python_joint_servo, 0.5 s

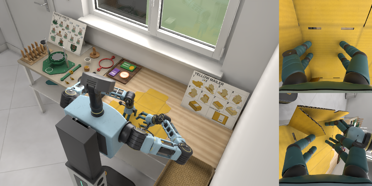R joints 43 56 -71 109 -75 43 118, 400 -60 75, 0 79 -62, 0 62 79, 49, tips 19 -33 131, 19 33 131, -19 33 131, -19 -33 131. L joints 63 26 -90 97 -116 82 73, 413 48 17, 0 0 -100, 100 0 0, 69, tips 19 43 131, 19 -43 131, -19 -43 131, -19 43 132. Torso joints 680. Base. Camera -531 -607 1492, 59 36 -72, 55 -84 3
right.servo_j([0.754, 0.980, -1.244, 1.901, -1.315, 0.750, 2.051])
right.gripper.move(0.049)
right.move_thumb(0.019, -0.033, 0.131)
right.move_index(0.019, 0.033, 0.131)
right.move_middle(-0.019, 0.033, 0.131)
right.move_ring(-0.019, -0.033, 0.131)
left.servo_j([1.104, 0.445, -1.568, 1.696, -2.018, 1.428, 1.280])
left.gripper.move(0.069)
left.move_thumb(0.019, 0.043, 0.131)
left.move_index(0.019, -0.043, 0.131)
left.move_middle(-0.019, -0.043, 0.131)
left.move_ring(-0.019, 0.043, 0.132)
torso.move(0.680)
base.move(0.000, 0.000, 0.000)

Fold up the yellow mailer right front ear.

right.servo_j([0.746, 1.013, -1.227, 1.906, -1.279, 0.764, 2.016])
right.gripper.move(0.037)
right.move_thumb(0.019, -0.024, 0.131)
right.move_index(0.019, 0.024, 0.131)
right.move_middle(-0.019, 0.024, 0.131)
right.move_ring(-0.019, -0.024, 0.131)
left.servo_j([1.096, 0.438, -1.575, 1.680, -2.025, 1.421, 1.279])
left.gripper.move(0.067)
left.move_thumb(0.018, 0.042, 0.131)
left.move_index(0.019, -0.041, 0.132)
left.move_middle(-0.019, -0.044, 0.132)
left.move_ring(-0.019, 0.044, 0.131)
